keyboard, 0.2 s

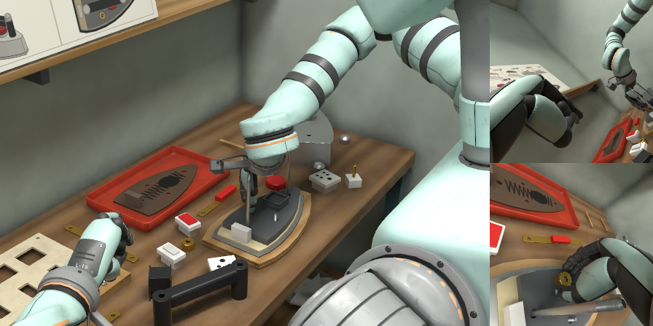R 24 602 946, 0 100 0, -10 0 100, 23, tips 12 21 104, 20 57 106, 5 57 105. L -134 484 665, 18 53 83, -11 85 -51, 0, tips 18 -37 67, 15 -39 104, 5 -37 62. Base. Camera 650, 1 49 87, 100 -3 0

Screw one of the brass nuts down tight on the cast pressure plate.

R> r1 w1 e1 x9 thumb 1 5 1 index 0 -4 0 middle 0 -3 1
